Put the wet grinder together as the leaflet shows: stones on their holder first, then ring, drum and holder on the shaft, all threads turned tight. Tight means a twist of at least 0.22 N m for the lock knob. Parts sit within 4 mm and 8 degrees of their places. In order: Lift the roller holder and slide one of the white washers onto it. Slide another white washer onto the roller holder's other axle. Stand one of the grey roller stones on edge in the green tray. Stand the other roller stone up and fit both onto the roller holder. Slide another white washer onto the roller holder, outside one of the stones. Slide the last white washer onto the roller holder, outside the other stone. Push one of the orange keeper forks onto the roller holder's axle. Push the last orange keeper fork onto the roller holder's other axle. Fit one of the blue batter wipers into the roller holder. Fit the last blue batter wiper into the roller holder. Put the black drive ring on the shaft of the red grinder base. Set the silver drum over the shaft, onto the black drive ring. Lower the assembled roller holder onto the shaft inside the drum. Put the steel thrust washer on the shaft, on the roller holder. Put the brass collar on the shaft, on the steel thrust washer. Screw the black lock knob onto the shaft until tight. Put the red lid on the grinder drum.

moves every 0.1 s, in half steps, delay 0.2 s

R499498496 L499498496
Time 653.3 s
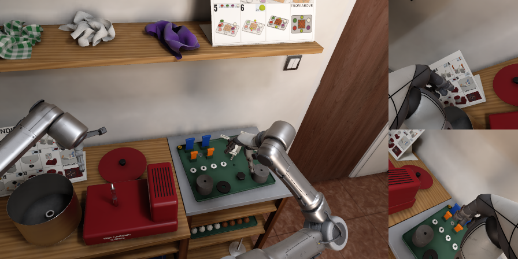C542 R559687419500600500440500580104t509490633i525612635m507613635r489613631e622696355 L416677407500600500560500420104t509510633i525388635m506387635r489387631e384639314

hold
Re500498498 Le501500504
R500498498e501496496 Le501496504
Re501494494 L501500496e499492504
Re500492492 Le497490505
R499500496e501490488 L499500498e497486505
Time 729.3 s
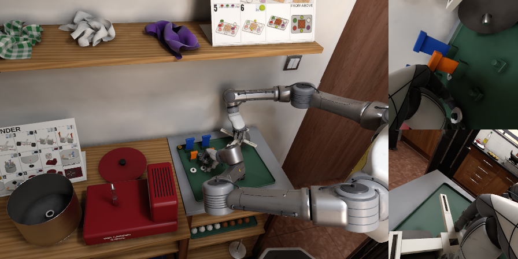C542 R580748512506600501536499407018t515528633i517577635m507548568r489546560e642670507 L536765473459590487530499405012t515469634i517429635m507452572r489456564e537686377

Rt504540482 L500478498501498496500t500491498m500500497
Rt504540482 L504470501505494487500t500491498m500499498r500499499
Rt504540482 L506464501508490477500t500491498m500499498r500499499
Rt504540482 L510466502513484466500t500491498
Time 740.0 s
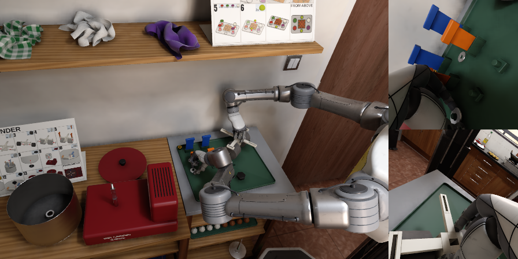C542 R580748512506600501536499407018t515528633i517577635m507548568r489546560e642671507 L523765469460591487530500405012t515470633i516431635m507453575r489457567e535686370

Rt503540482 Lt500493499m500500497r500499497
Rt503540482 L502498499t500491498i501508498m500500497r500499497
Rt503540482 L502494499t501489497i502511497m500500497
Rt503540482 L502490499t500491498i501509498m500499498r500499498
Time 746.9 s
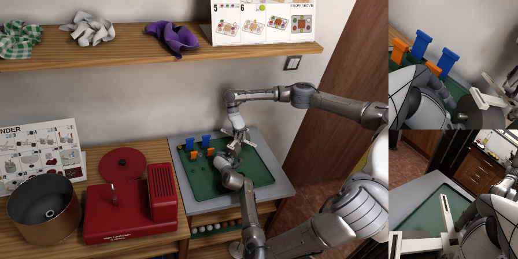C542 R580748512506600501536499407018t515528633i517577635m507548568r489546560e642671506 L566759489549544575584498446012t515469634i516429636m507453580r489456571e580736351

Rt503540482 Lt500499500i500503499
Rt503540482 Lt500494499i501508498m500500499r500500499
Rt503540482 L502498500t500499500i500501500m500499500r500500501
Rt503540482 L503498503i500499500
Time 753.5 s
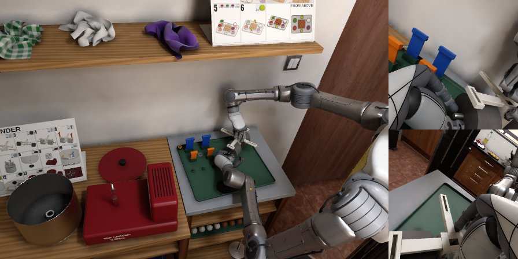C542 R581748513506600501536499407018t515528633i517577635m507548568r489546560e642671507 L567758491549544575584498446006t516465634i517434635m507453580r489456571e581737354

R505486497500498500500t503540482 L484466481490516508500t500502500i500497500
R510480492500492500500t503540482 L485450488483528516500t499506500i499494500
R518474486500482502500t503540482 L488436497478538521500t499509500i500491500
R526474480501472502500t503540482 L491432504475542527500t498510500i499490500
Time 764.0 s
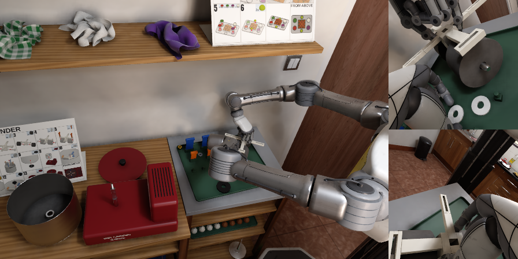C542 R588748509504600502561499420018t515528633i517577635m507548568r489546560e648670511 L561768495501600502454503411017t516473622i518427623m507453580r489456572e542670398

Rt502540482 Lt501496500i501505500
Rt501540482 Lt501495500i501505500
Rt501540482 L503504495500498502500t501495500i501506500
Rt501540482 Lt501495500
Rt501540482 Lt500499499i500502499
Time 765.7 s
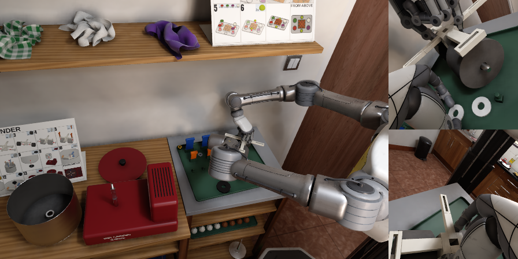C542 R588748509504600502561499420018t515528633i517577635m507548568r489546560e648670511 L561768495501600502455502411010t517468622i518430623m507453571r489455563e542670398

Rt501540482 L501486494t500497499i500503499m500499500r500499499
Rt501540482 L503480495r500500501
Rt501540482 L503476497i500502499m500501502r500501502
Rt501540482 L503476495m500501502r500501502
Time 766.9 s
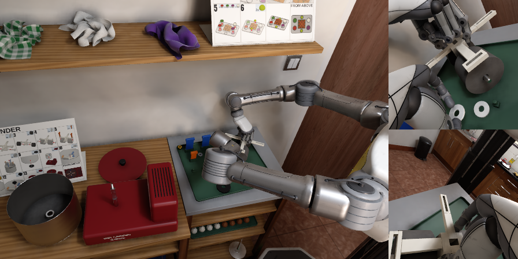C542 R588748509504600502561499420018t515528633i517577635m507548568r489546560e648670511 L561759486500600502468502405009t517467622i518431623m507453573r489455565e535667387

Rt501540483 L502516469500486500500t500497500i501504499r500500499
Rt501540483 L503514482502490500500m500499499
Rt501540482 L500506492t500496499i500505499m500499498r500500498
Rt501540482 Lt500495499
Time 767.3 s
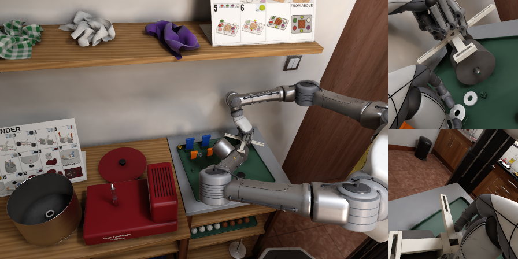C542 R588748509504600502561499420018t515528633i517577635m507548568r489546560e648670511 L560762481500600502477502403009t517467622i518431623m507453573r489455564e534676377

Rt501540482 Lt500495498
Rt501540483
Rt501540483 Lt500497499i501503499m500500501
Rt501540482 L503498497t500497499r500500501
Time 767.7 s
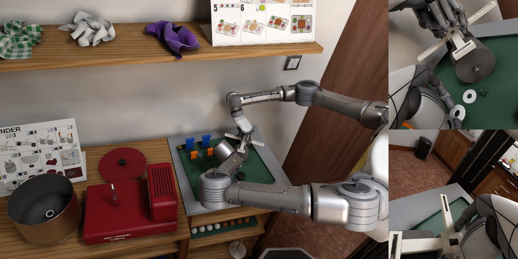C542 R588748509504600502561499421018t515528633i517577635m507548568r489546560e648670511 L560763481500600503477503403009t517467622i518431624m507452571r489455563e534677377

Rt501540482 Lt500497499m500501502r500500502
Rt501540482 L504500499t500497499
Rt501540483
Rt501540483
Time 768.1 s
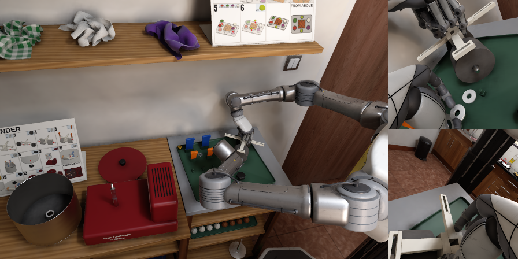C542 R588748509504600502561499421018t515528633i517577635m507548568r489546560e648670511 L560763481500600503477503403009t517467622i518431624m507453573r489455565e534677377

Rt501540483
Rt501540482
Rt501540482 L501498496
Rt501540482 L501498496500500498500
Rt501540483 L499498498503500497500
Rt501540483 L497498497503500495500
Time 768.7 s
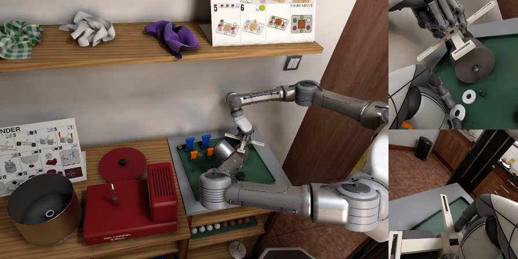C542 R588748509504600502561499421018t515528633i517577635m507548568r489546560e648670511 L560763481501600503477503403009t517467622i518431624m507453573r489455565e534677377

Rt501540483 L499502498503500495500
Rt501540482 L500504498503500495500
Rt501540482 L500508498503500497500
Rt501540482 L501510496
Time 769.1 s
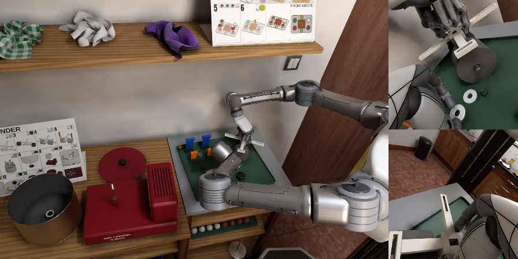C542 R588748509504600502561499421018t515528633i517577635m507548568r489546560e648670511 L560764481505600505478506403009t517467622i518431624m507453573r489455565e534678376

Rt501540483 L503508497
Rt501540483 L502504499
Rt501540482 Lt500499500i500502499
Rt501540482 Lt500501500i500499500
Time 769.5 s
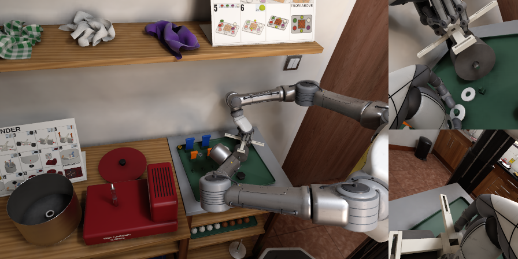C542 R588748509504600502561499421018t515528633i517577635m507548568r489546560e648670511 L560766481505600506478507403009t517467622i518431624m507453573r489455565e534679376

Rt501540483
Rt501540483 Lt500501500
Rt501540482 Lt499503500i499497500m500500503r500501502
Rt501540482 Lt499507500i499494500m500500505r500501504
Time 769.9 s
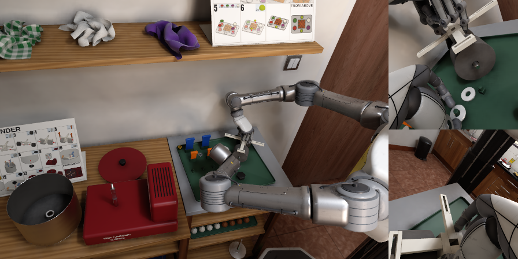C542 R588748509504600502561499421018t515528633i517577635m507548568r489546560e648670511 L560766481505600506478507403010t517468622i518430624m507453573r489455565e534679376

Rt501540482 Lt499510500i499491499m500500505r500501505
Rt501540483 Li499493499m500500504
Rt501540483 Lr500501502
Rt501540482 Lr500500501
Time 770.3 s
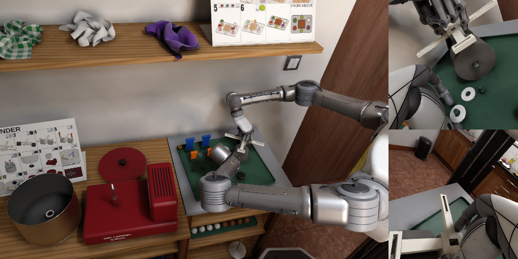C542 R588748509504600502561499421018t515528633i517577635m507548568r489546560e648670511 L560766481505600506478507403024t515477622i517421623m507453579r489456570e534679376

Rt501540482 L503494497m500500501r500500501
Rt501540482 L503488497
Rt501540483 L503482497e496478509
Rt501540483 L503474497e495474513
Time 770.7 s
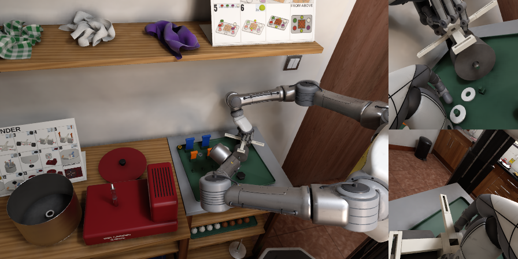C542 R588748509504600502561499421018t515528633i517577635m507548568r489546560e648670511 L560765481505600506478507403025t515478622i517421623m507453580r489456571e534679376

Rt501540482 L502474499
Rt501540482 L503480497
Rt501540482 L501486496
Rt501540483
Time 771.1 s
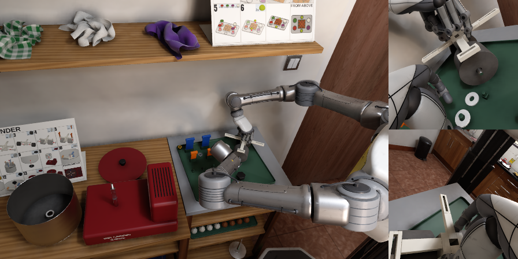C542 R588748509504600502561499421018t515528633i517577635m507548568r489546560e648670511 L560760481505600506478507403025t515478622i517421623m507453580r489456571e533675376

Rt501540482
Rt501540482
Rt501540482
Rt501540483 L505496497500498500500
Rt500540482 L504494499500492500500
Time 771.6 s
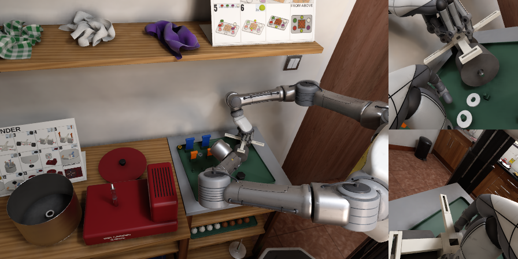C542 R588748509504600502561499421018t515528633i517577635m507548568r489546560e648670511 L560760481505600506478507403025t515478622i517421623m507453580r489456571e533674376

Rt500540482 L508494500498484501500
Rt500540482 L514494503497474503500
Rt500540482 L519498507497464503500
Rt500540482 L522504510497458503500
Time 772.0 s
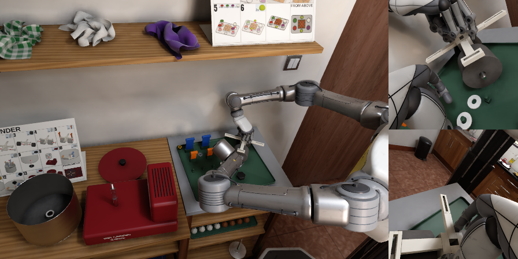C542 R588748509504600502561499421018t515528633i517577635m507548568r489546560e648670511 L561759482503600505492505400025t515478622i517421623m507453580r489456571e534680374

Rt500540482 L524512510497458503500
Rt500540482 L522518510499460504500
Rt500540482 L516518508499468504500
Rt500540483 L511514505500478502500
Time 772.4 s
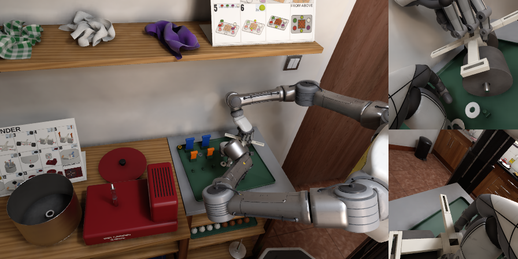C542 R588748509504600502561499421018t515528633i517577635m507548568r489546560e648670511 L565762485501600503522503402025t515478622i517421623m507453580r489456571e541694375

Rt500540482 L508508500500486502500
Rt500540483 L504502499
Rt500540482
Rt500540482
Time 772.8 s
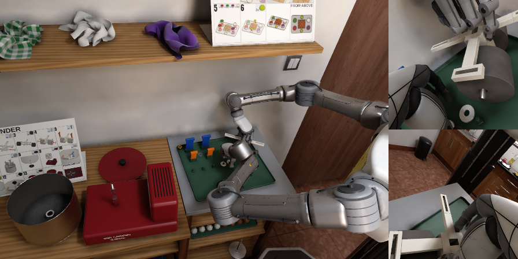C542 R588748509504600502561499421018t515528633i517577635m507548568r489546560e648670511 L566764485500600503530502405025t515478622i517421623m507453580r489456571e544699377

Rt500540482
Rt500540482 L503500497
Rt500540482 L507504498
Rt500540483 L510510501
Rt500540482 L514516503
Rt500540482 L516518502
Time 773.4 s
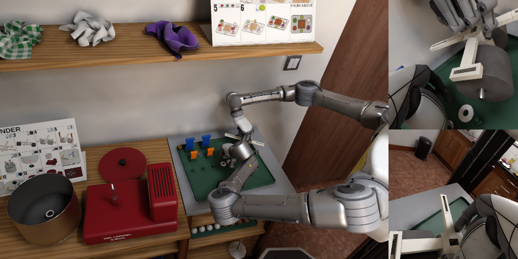C542 R588748509504600502561499421018t515528633i517577635m507548568r489546560e648670511 L567765486499600502530503405025t515478622i517421623m507453580r489456571e545700377

Rt500540482 L512514501
Rt500540483 L506506500
Rt500540482 L504500499500502500500
Rt500540482
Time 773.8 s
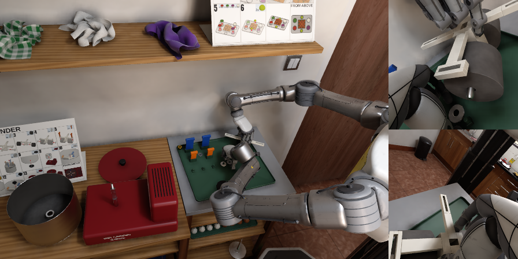C542 R588748509504600502561499421018t515528633i517577635m507548568r489546560e648670511 L569768486499600502530502405026t515479622i517421623m507453580r489456571e547702378

Rt500540482 L502500499500500500500
Rt500540482
Rt500540482
Rt500540482 Lt500499501
Rt500540482
Rt500540482 L502502499t500500501
Rt500540482 Lt500496500i500503500
Rt500540482 Lt501495500i501504500
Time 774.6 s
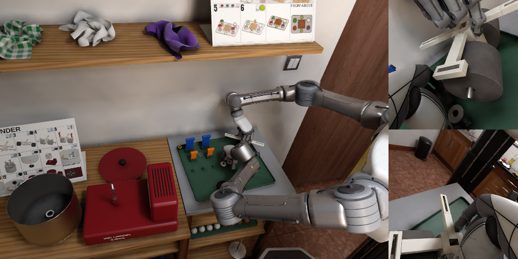C542 R588748509504600502561499420019t515528633i517577635m507548568r489546560e648670511 L569768486500600502530502404026t515479622i517421623m507453580r489456571e547702378

Rt500540482 Li501504500
Rt500540482 Li501504500
Rt500540482 Lt501496501i500504501
Rt500540482 Lt501496501i500504501
Rt500540482 Lt501496500i500505500
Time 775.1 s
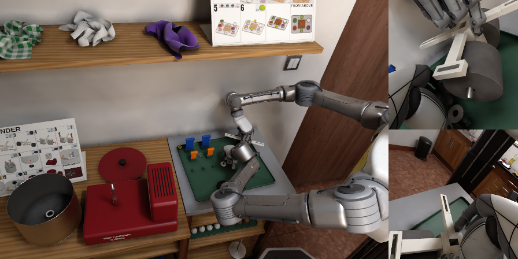C542 R588748509504600502561499420018t515528633i517577635m507548568r489546560e648670511 L569768486500600502530502405021t515476622i518425623m507453580r489456571e547702379

Rt500540482 Lt501495500i501505500
Rt500540482 Lt501495500i501506500
Rt500540483 L503502495t501495500
Rt500540483 Lt501495500i501506500
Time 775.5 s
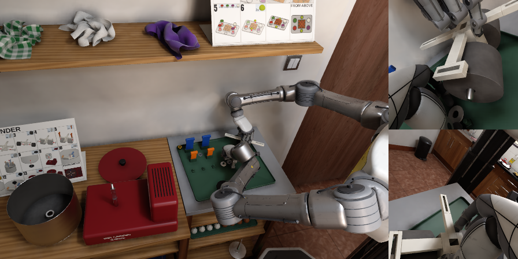C542 R588748509504600502561499420018t515528633i517577635m507548568r489546560e648670511 L569768487499600502530503405014t516471622i518427624m507453580r489456571e547702379

Rt500540483 Lt501495500i501506500
Rt500540482 Lt501495500i501506499
Rt500540482 L503504495t500499500i500503499
Rt500540482 Lt500496498i500506497m500500498r500500498
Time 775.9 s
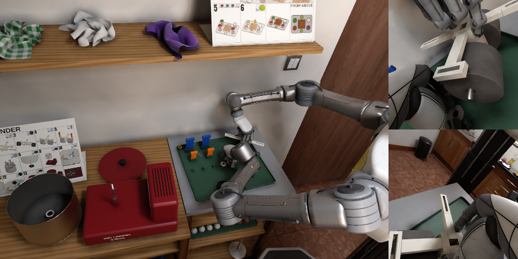C542 R588748509504600502561499420018t515528633i517577635m507548568r489546560e648670511 L569768487499600503530503405009t517466623i518429624m507453580r489456571e547702378

Rt500540483 Lt500496498i501506497m500500496r500500497
Rt500540483 Lr500500497
Rt500540483 L503504497m500500497r500500497
Rt500540482 Lm500500497r500500497
Rt500540482
Rt500540482 L503504495t500495499i501506499m500500497r500499497
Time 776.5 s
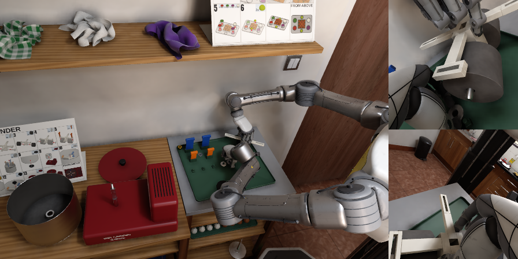C542 R588748509504600502561499420018t515528633i517577635m507548568r489546560e648670511 L569768487499600502530502405009t517467622i518429623m507453575r489456567e547702378

Rt500540482 Lt500495499m500500497r500499497
Rt500540482 L500498498500500500500
Rt500540482 Lt500495499m500499498r500499498
Rt500540482 L503498497
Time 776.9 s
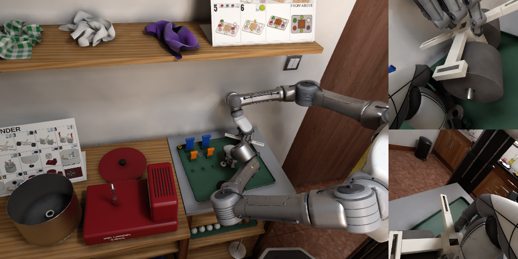C542 R588748509504600502561499420018t515528633i517577635m507548568r489546560e648670511 L569768487499600502530503405009t517466622i518429624m507453572r489455563e547702378

Rt500540482 L503494495
Rt500540483 L503486497
Rt500540483 L500478498
Rt500540482 L500476498
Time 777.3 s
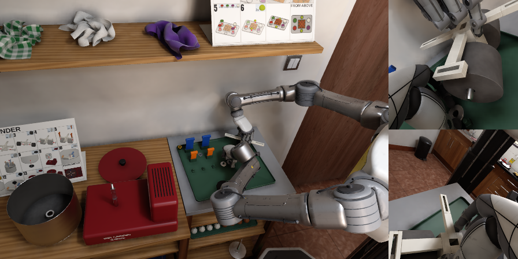C542 R588748509504600502561499420018t515528633i517577635m507548568r489546560e648670511 L569768486500600502530502405009t517467622i518430624m507452570r489454562e547702378

Rt500540482 L501474494
Rt500540482 L502472490498502501500
Rt500540483 L496474483498506501500
Rt500540482 L489476472498510501500
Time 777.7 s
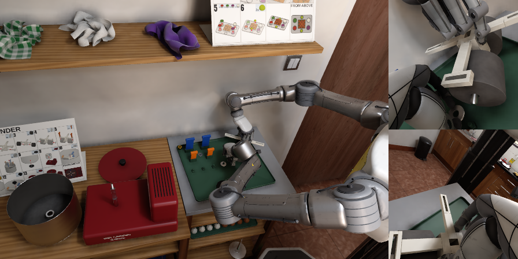C542 R588748509504600502561499420018t515528633i517577635m507548568r489546560e648670511 L569763486499600502530502405009t517467622i518430624m507452570r489454562e545699378

Rt500540483 L467484467500512502500
Rt500540483 L444494467500516502500e467462467
Rt500540482 L431506470500518498500e467460467
Rt500540482 L423512476501518496500e474464473
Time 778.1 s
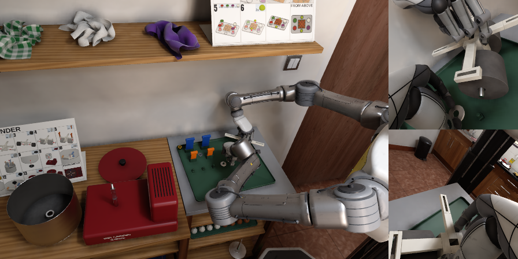C542 R588748509504600502561499420018t515528633i517577635m507548568r489546560e648670511 L564759481498600501522502403009t517466622i518430624m507452570r489454562e539693372

Rt500540482 L434514485500514498500t500495498e483472485
Rt500540482 L453510492502510499500t500495498m500500499e488478497
Rt500540482 L475506494t500495498
Rt500540482
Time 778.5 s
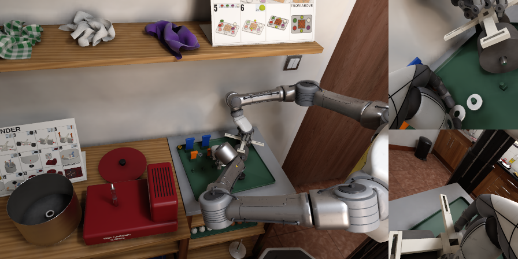C542 R588748509504600502561499421018t515528633i517577635m507548568r489546560e648670511 L549763477500600502510502400009t517466622i518430624m507452570r489454562e535687367

Rt500540482
Rt500540482
Rt500540482
Rt500540482 L502498499500500498500
Rt500540482 L500498498501500494500
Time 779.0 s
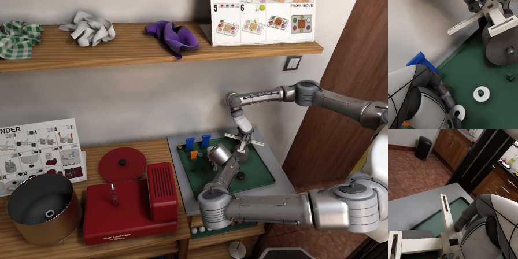C542 R588748509504600502561499421018t515528633i517577635m507548568r489546560e648670511 L547763477500600502509502400009t517466622i518430624m507452570r489454562e535686366

Rt499540482 L499498498503500488500
Rt499540482 L497498497504500483500
Rt499540482 L496500499506500483500
Rt499540482 L497504497505500487500
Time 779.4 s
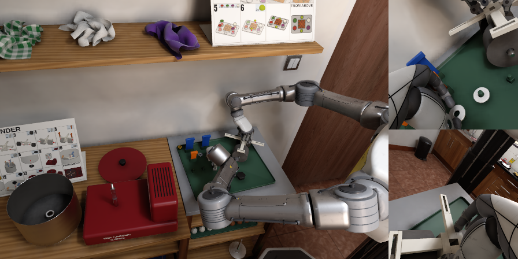C542 R588748509504600502561499421018t515528633i517577635m507548568r489546560e648670511 L547763477506600504509503400009t517466622i518430624m507452570r489454562e534685366

Rt499540482 L500508498502500490500
Rt499540482 L502510499
Rt499540482 L502508499
Rt499540482 L503506497
